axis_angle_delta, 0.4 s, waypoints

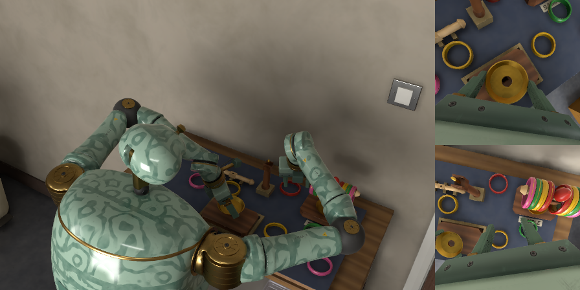R 564 -235 1026, 33 5 -94, 40 -91 9, 56. L 453 -64 937, 30 -30 -90, -71 -71 0, 87. Base. Camera -607 -587 2085, 70 38 -61, 50 -86 3

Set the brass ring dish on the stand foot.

right position: 3.6 6.7 1.6; rotation: -0.20 0.22 0.95 36.1
left position: 0.1 0.0 -0.6; rotation: -0.80 -0.60 -0.05 0.1; gripper: 8.4
base: 0.0 0.0 0.0
